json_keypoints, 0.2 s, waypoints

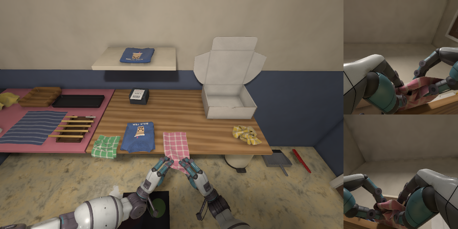R 554 -57 797, 75 65 -5, 4 3 100, 14, tips 22 41 154, 30 77 154, 6 73 154. L 569 11 792, 77 -63 -6, -4 4 -100, 0, tips 22 -46 152, 30 -65 154, 5 -64 153. Base. Head 0 43. Camera 166 0 1503, 73 0 -68, 0 -100 0
{"right": {"points": [463.2, -135.3, 803.3, 552.9, -57.2, 780.1, 554.4, -56.3, 814.2], "thumb": [21.6, 40.7, 153.6], "index": [29.7, 77.1, 154.5], "middle": [5.8, 73.4, 154.5]}, "left": {"points": [476.1, 87.3, 798.7, 568.5, 11.9, 781.9, 569.2, 11.0, 801.9], "thumb": [21.6, -45.9, 152.3], "index": [29.8, -65.5, 154.1], "middle": [5.3, -64.1, 153.4]}, "base": [0.0, 0.0, 0.000], "head": [-0.001, 0.752]}

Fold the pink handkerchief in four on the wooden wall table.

{"right": {"points": [462.2, -134.1, 797.6, 553.2, -57.1, 781.2, 554.1, -56.4, 801.2], "thumb": [21.6, 49.6, 153.7], "index": [29.7, 69.3, 154.5], "middle": [5.8, 65.4, 154.5]}, "left": {"points": [475.2, 86.4, 796.6, 568.4, 11.6, 781.3, 568.9, 10.8, 801.3], "thumb": [22.4, -56.7, 149.1], "index": [29.4, -57.7, 151.3], "middle": [5.7, -60.8, 151.8]}, "head": [-0.003, 0.752]}
